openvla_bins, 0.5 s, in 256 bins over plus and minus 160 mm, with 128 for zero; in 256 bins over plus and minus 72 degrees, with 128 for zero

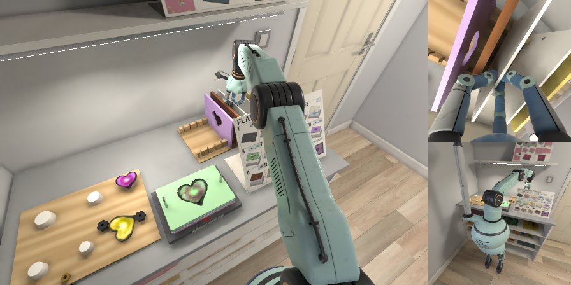R 87 -179 915, -7 58 81, 86 -38 34, 0, tips 0 -11 146, 5 4 145, -6 4 145. Base. Head -27 46. Camera 1561, 0 -69 -72

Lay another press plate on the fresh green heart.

134 124 108 132 126 130 51 128 128 128 129 129 129 127 128 129 128 128 128 128 128
